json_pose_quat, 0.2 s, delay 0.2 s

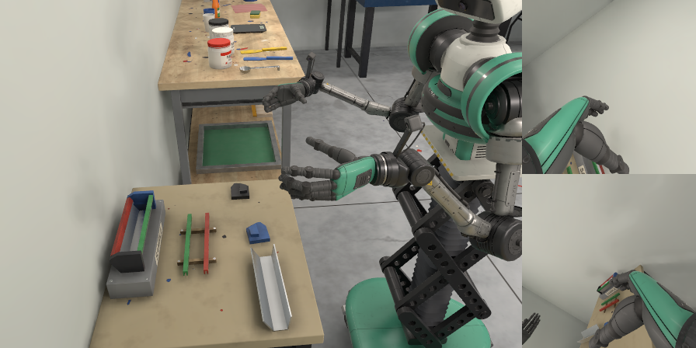R 477 -223 237, 7 100 1, 100 -7 0, 96, tips 15 -12 123, 21 106 124, 4 106 125, -13 107 122, -28 104 102. L 493 375 389, 88 -46 12, -47 -88 6, 96, tips 15 12 123, 21 -106 124, 4 -106 125, -13 -107 122, -28 -104 102. Base. Camera 576 1079 813, -1 -84 -55, -100 2 -2
{"right": {"position": [0.477, -0.223, 0.237], "rotation": [0.483, -0.516, -0.480, -0.519], "gripper": 0.096, "thumb": [0.015, -0.012, 0.123], "index": [0.021, 0.106, 0.124], "middle": [0.004, 0.106, 0.125], "ring": [-0.013, 0.107, 0.122], "little": [-0.028, 0.104, 0.102]}, "left": {"position": [0.493, 0.375, 0.389], "rotation": [0.199, 0.648, -0.139, 0.722], "gripper": 0.096, "thumb": [0.015, 0.012, 0.123], "index": [0.021, -0.106, 0.124], "middle": [0.004, -0.106, 0.125], "ring": [-0.013, -0.107, 0.122], "little": [-0.028, -0.104, 0.102]}, "base": [0.000, 0.000, 0.000]}

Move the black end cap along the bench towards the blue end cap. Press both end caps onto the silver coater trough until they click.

{"right": {"position": [0.477, -0.224, 0.238]}, "left": {"position": [0.493, 0.375, 0.390]}, "base": [0.073, 0.024, 0.032]}
